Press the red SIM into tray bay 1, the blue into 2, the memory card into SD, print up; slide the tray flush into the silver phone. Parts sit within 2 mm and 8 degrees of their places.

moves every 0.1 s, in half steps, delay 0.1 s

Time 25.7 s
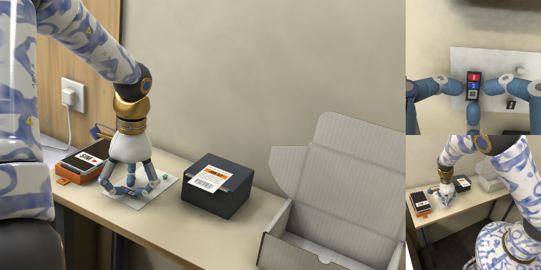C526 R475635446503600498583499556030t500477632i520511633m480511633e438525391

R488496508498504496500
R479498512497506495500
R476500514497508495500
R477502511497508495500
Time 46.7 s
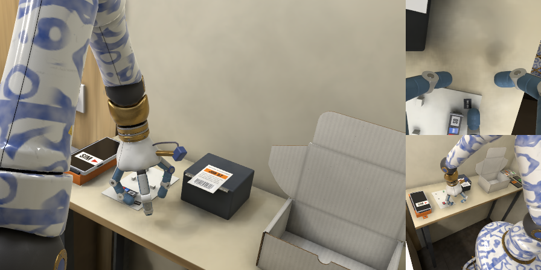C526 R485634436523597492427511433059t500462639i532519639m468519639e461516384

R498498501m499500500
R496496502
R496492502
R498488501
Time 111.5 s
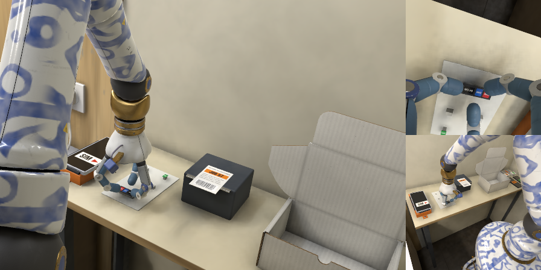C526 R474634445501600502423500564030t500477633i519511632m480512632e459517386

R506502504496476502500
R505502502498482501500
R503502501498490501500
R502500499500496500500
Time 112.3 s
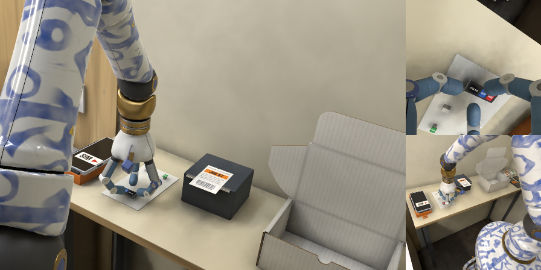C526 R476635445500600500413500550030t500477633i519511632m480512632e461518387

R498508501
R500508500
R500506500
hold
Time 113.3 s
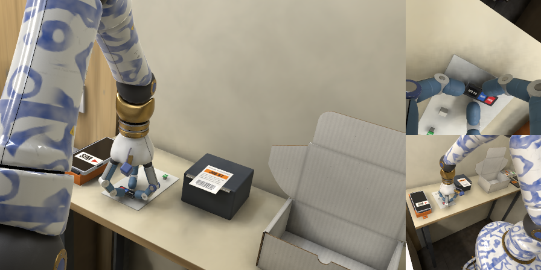C526 R475636445500600500413500550022t500481633i516510632m483509633e461518388

Rt500504500
Rt500500499i498499499m502499499
Rt500501498i496498497m504498497
Rt500501498
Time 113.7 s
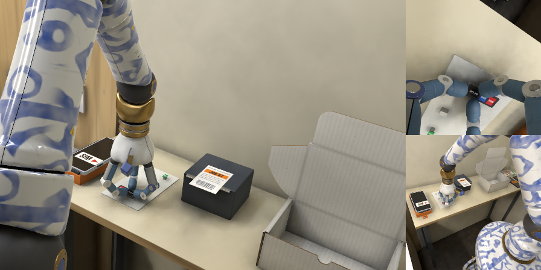C526 R475636445500600500413500550017t500483632i514508632m486508632e461518388

Rt500503499i496498498m505498498
Rt500503499
hold
Rm504498497
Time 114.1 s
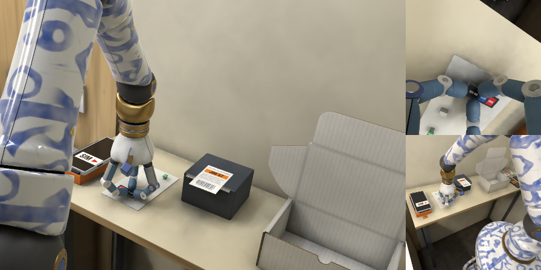C526 R475636445500600500413500550016t500483632i514507632m487507632e461518388

hold
R500498500
R500494500
R497488504
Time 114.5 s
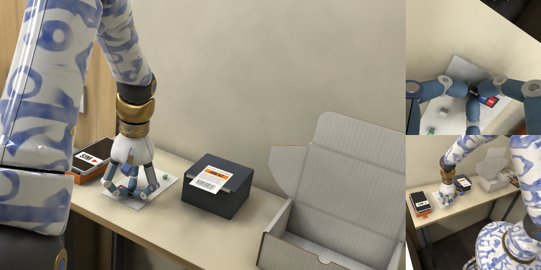C526 R475636445500600500413500550015t500484632i514507632m487507632e461518387

R495482507499498498500
R486480518499494498500
R473482531498492496500
R465488542498490496500
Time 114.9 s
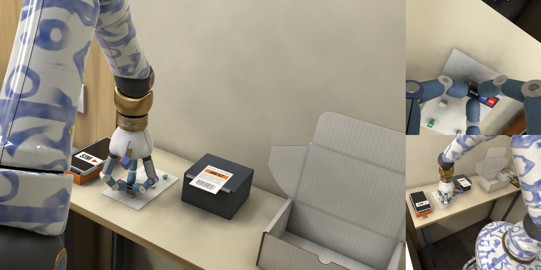C526 R473633448501600499412501547015t500484632i514507632m487507632e459518388

R462496545498490496500
R466500541499492498500
R473502531499494498500
R483502519499496498500
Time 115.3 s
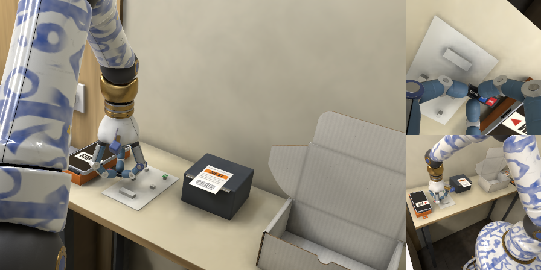C526 R466632457504600498409504542015t500484632i514507632m487507632e456522393

hold
hold
hold
Ri495499497
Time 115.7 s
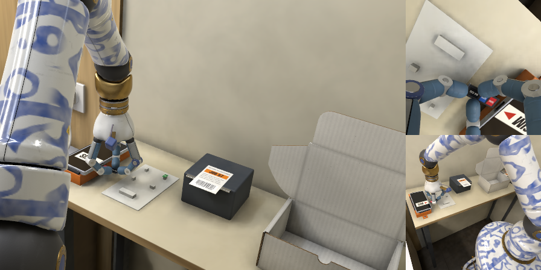C526 R465632458504600498409505541015t500484632i514507632m487507632e455523393

R498498501
R496498502497502499500
R496498502495502498500
R496500502
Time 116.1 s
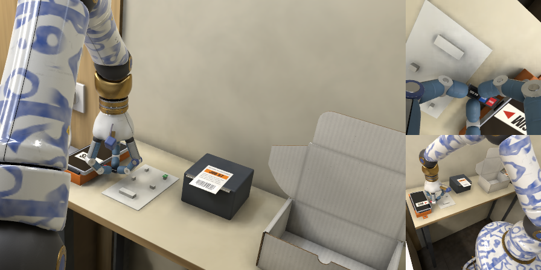C526 R464632459505600496409506541015t500484632i514507632m487507632e455524394

R496500502
R496500502
R496500502
R496500502
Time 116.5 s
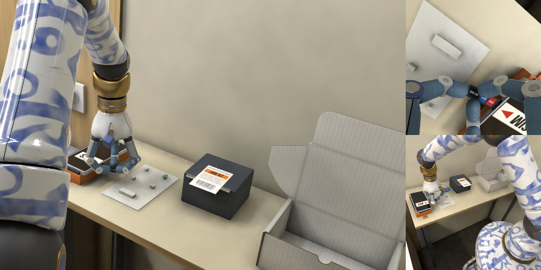C526 R463632459505600495409507541015t500484632i514507632m487507632e455524394

R496498502e492502502
hold
R499500503
R500500500
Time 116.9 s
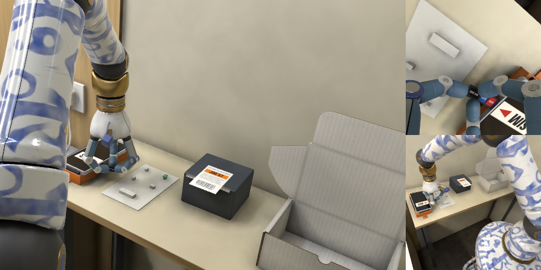C526 R463632459505600495409507541015t500484632i514507632m487507632e453525395

hold
hold
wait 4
R500502500
hold
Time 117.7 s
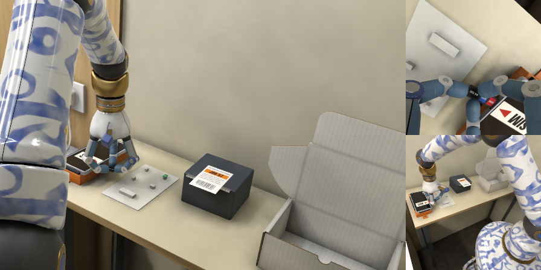C526 R463632459505600495409507541015t500484632i514507632m487507632e453525395

R500502500
hold
R498500501
hold
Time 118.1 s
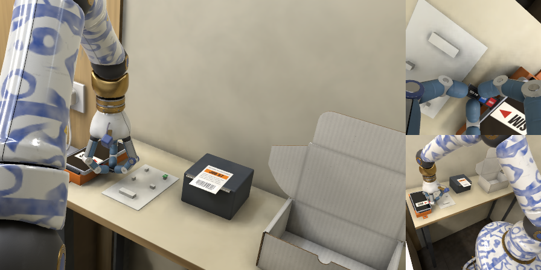C526 R463632459505600495409507541015t500484632i514507632m487507632e453525395

R498498501
hold
R500498500
R500496500
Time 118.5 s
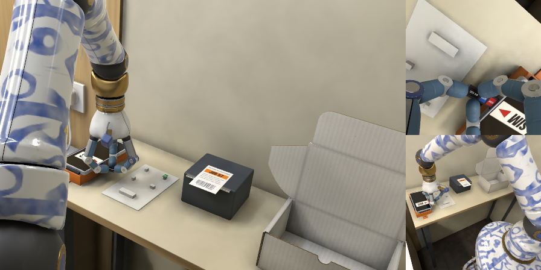C526 R463632459505600495409507541015t500484632i514507632m487507632e453525395

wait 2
R498500501
hold
R501500502
R501500502
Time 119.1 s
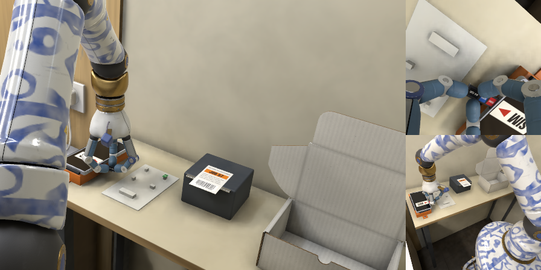C526 R463632460505600495409507541015t500484632i514507632m487507632e453525395

hold
R501500502
hold
R501500502501502502500
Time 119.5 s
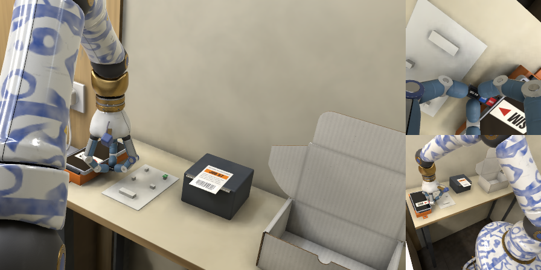C526 R463632460505600495409507541015t500484632i514507632m487508632e453525395

R499502498501508502500
R498502496502512504500i494499496m504499498
R496502495502514504500
R498500496502512504500
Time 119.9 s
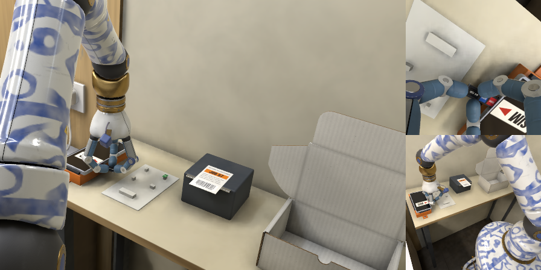C526 R462632460503600496412505547015t500484632i514507632m487508632e454524395

R499500498
Ri494499497
R500500500500502500500
hold
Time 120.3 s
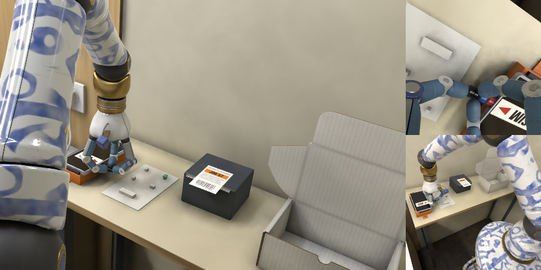C526 R462632459502600496414503550015t500484632i514507632m487508632e454524394

hold
hold
R498500501
R495500503
R495500503
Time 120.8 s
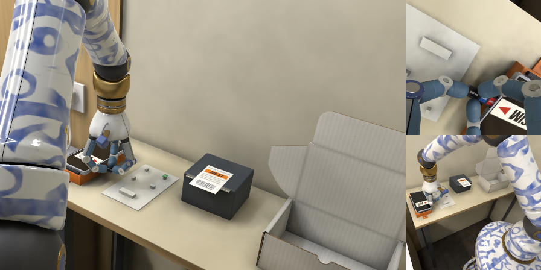C526 R461632460502600497414503551015t500484632i514507632m487508632e454524394

R495500503
R495500503
hold
R498500501
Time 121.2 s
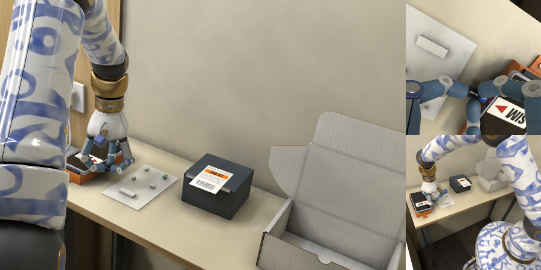C526 R461632460502600497414503551015t500484632i514507632m487508632e453525395

R498500501i494500497
hold
Rt500501500
Ri497500498m502499499
R500500500t500500499i499500500m501500500
Rt500499500i501500500m499501500
Rt500498500i502501500m498501500
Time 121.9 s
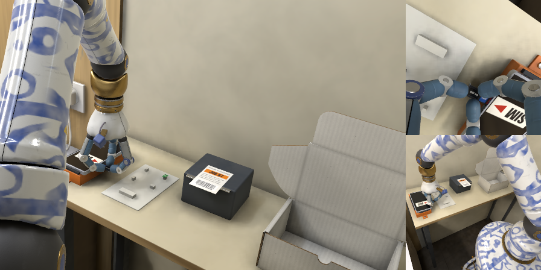C526 R460632460502600497414503551016t500484632i514507632m486507632e453525395

Rt500497500i502502500m497502500
Rt500497500i503502500m497502500
Rm497503500
Rm497502501
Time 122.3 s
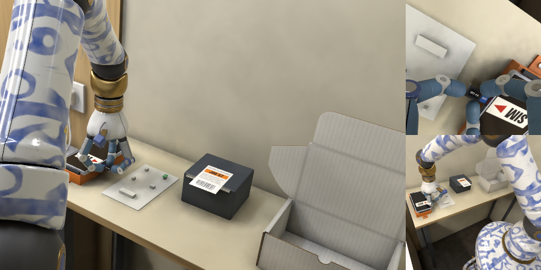C526 R460632460502600497414503551022t500481632i517509632m484509631e453525395

R502500499t500496500i504502500m494504501
Rm494504501
R502502499m494504501
Rt500499501m496503501
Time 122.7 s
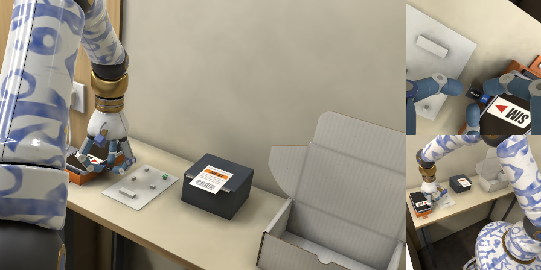C526 R461632460502600497414503551031t500477632i520511632m479512632e454524394

R500500500502500504500
R500500500507500510500i500501500
R502498499511500514500m500502501
R502496499512500516500m501501501
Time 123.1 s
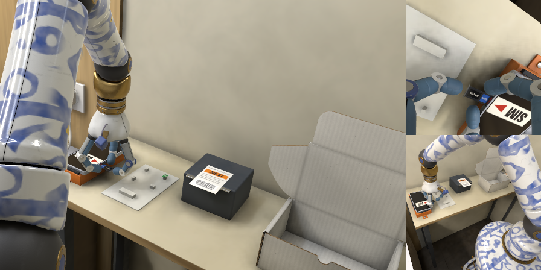C526 R461632460496600501414496551034t500476633i520512632m477514633e456523393

R502498499513500518500m502499500
R502498499516500523500m502498500
R502498499516500528500
R503498501517500530500
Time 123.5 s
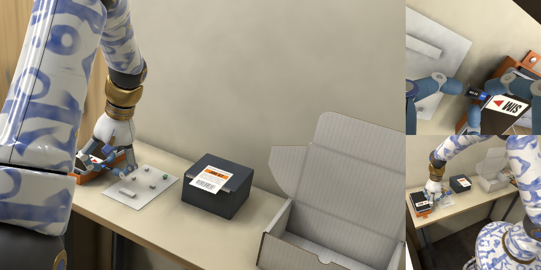C526 R460632460480597512416477550032t500477633i520512632m479513633e465520389

R503498501517500530500
R504498498517500530500
R504498498514500524500
R502498499509500514500
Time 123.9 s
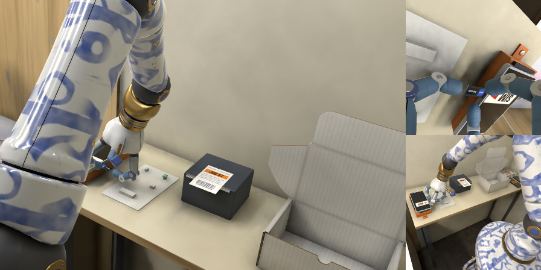C526 R460631461461589523423455546032t500477633i520512632m479512633e477520387

hold
hold
hold
R498500501
R495498503
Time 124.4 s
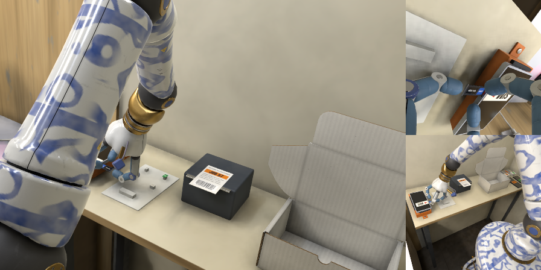C526 R460631460460588524424453545032t500477633i520512632m479512633e479521386

R492498506
R490498507
R489500505
R489500505
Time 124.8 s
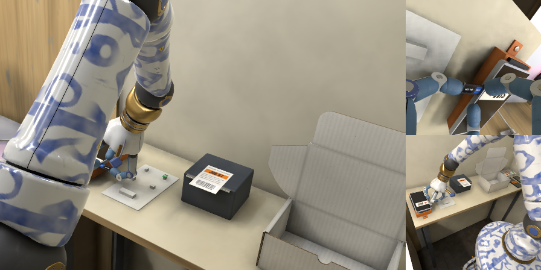C526 R458631462460588524424453545032t500477633i520512632m479512633e478521387

R489500505
R491500504
R492498506
R492498506
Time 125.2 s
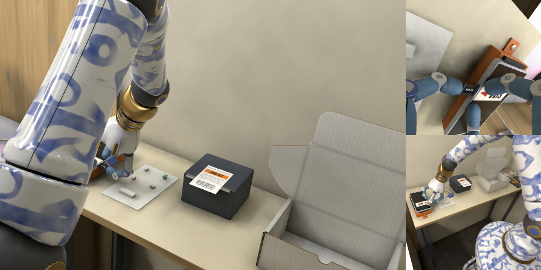C526 R456631463460588524424453545032t500477633i520512632m479512633e477521388

R489500505
R489500505
R489498505
R490498507
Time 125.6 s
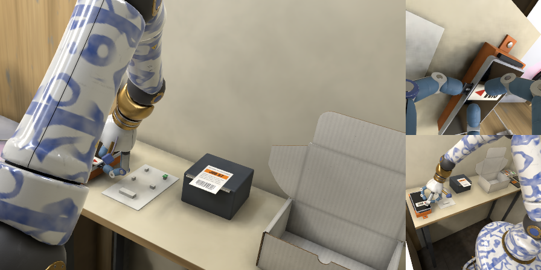C526 R454631464460588524424453545032t500477633i520512632m479512633e476521388

R492500506
R493500503
R495500503
hold
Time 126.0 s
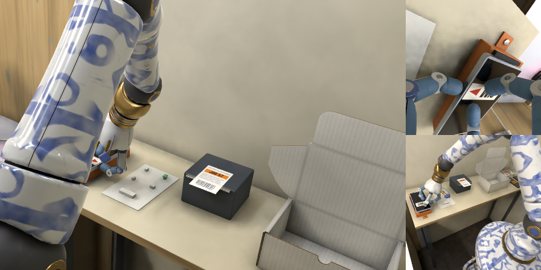C526 R452631465460588524424453545032t500477633i520512632m479512633e475522389

R496500502
hold
R496498502
R496498502
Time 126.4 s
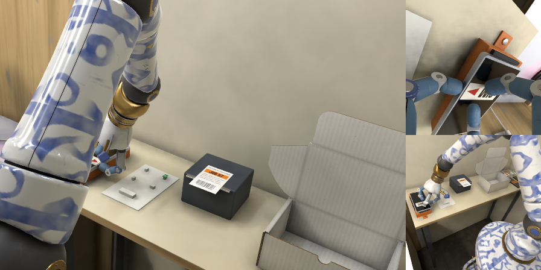C526 R452631465460588524424453545032t500476633i520512632m479512633e475522389

R496500502
R495500503
R495500503t500501499
R500500500
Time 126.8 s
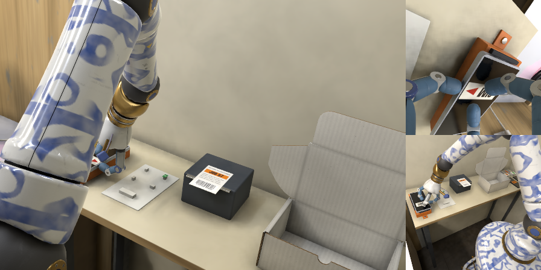C526 R451631466460588524424453545033t500475633i520512632m479512633e474522389

hold
hold
Rt500502500
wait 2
R508498494
R514496489500498500500t500499499i503501500m498501499
